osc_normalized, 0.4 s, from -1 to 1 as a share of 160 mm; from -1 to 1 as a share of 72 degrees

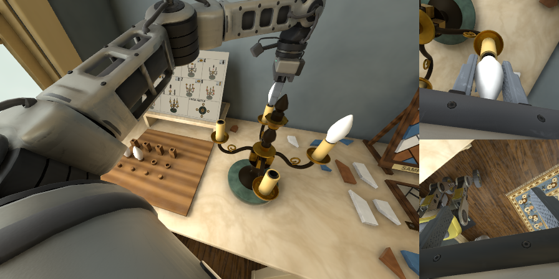R 250 -390 441, 0 0 -100, 0 -100 0, 110. L 567 134 296, 1 1 -100, 94 34 1, 33. Base. Head 36 44. Camera 106 49 510, 58 43 -69, 59 -80 0

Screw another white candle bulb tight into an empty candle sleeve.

[0.000, 0.000, 0.000, 0.000, 0.000, 0.000, -1.00, -0.001, 0.000, -0.009, 0.000, 0.000, -0.076, 0.49, 0.000, 0.000, 0.000, 0.000, 0.000]
